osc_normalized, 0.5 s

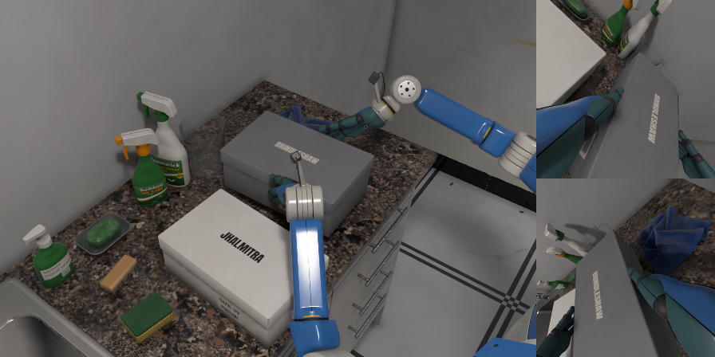R 657 -248 1074, -3 97 -22, 70 -14 -70, 33, tips 56 104 74, 26 147 92, 4 157 98. L 655 -129 1072, 5 -97 -24, -69 -21 69, 32, tips 56 -104 74, 26 -146 93, 4 -156 99. Base. Camera 166 702 1972, 43 -59 -69, -81 -59 0

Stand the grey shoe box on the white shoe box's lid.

[0.000, -0.001, -0.002, 0.003, -0.008, -0.005, 0.66, 0.012, -0.002, -0.004, 0.000, -0.027, 0.024, 0.009, -0.017, 0.031, -0.001, 0.005, 0.003, 0.000, 0.000, 0.000, 0.68, 0.000, 0.000, 0.000, 0.002, 0.021, 0.024, 0.005, 0.020, 0.010, 0.000, 0.000, 0.000]
